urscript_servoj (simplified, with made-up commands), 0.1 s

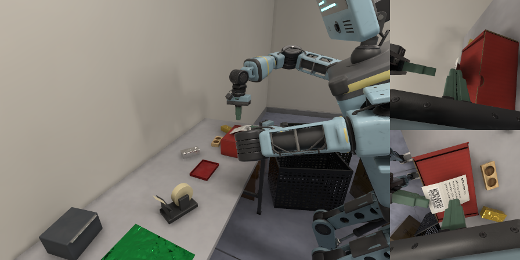R joints 136 28 -113 88 108 -77 -34, 554 -150 180, -1 0 -100, 100 -2 -1, 0. L joints 101 4 -113 108 -22 -77 18, 478 -146 133, 84 -54 -11, -13 1 -99, 0. Torso joints 393. Base. Camera 247 804 565, 47 -78 -41, -87 -49 -7
right: servoj([2.3798, 0.4812, -1.9743, 1.5436, 1.8763, -1.3439, -0.5856])
right: rq_move(255)
left: servoj([1.7551, 0.0720, -1.9644, 1.8837, -0.3762, -1.3419, 0.3188])
left: rq_move(255)
set_torso([0.393])
set_base([0.000, 0.000, 0.0000])

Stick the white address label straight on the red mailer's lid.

right: servoj([2.3514, 0.4633, -1.9755, 1.5040, 1.8652, -1.3339, -0.6035])
right: rq_move(254)
left: servoj([1.7398, 0.0654, -1.9661, 1.8615, -0.3836, -1.3487, 0.3229])
